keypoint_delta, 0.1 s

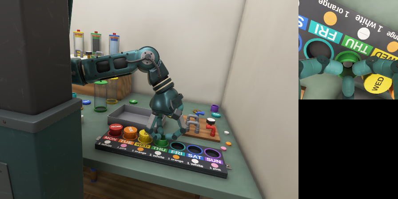R 65 281 481, 0 100 0, -94 0 33, 16, tips 0 -18 136, 14 8 136, -14 8 136. Base. Camera 317, 3 31 95, 100 -9 0

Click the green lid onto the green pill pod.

R500500500509500497491500503t500496500i504503500m495503500 B500500500
